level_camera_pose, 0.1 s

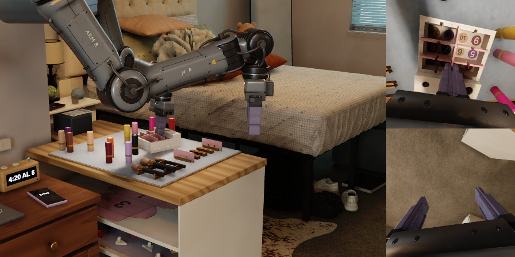R 155 382 1425, 0 100 0, 5 0 100, 94. L -123 596 2117, -9 99 -6, -61 0 80, 2. Base. Camera 1460, 0 27 96, 100 0 0
R539596606500600500505500600094 L469649779491599494439500580002 B500500500

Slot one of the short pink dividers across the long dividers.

L469649779491599494440500580017
